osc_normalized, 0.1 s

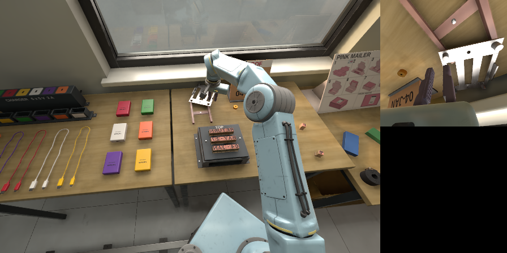R 513 503 59, -2 -4 -100, -33 94 -3, 19. Base. Camera -3 229 627, 45 35 -82, 62 -78 0

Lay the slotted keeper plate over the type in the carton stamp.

[-0.008, 0.003, -0.002, -0.008, -0.002, -0.230, 0.48, 0.000, 0.000, 0.000]
